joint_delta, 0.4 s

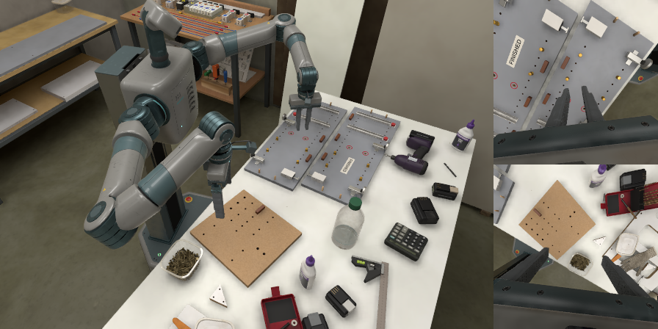R joints 102 72 -71 124 -69 113 -133, 425 -399 1164, 0 -1 -100, 18 -98 0, 122. L joints 99 45 -104 112 92 -81 -1, 564 231 966, 1 1 -100, -92 -39 -2, 28. Torso joints 721. Base. Camera 696 -1010 1971, -22 67 -71, 96 29 -2

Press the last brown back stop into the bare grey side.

R501500501499501501500500 L493363515516506508522500 T499 B500500500
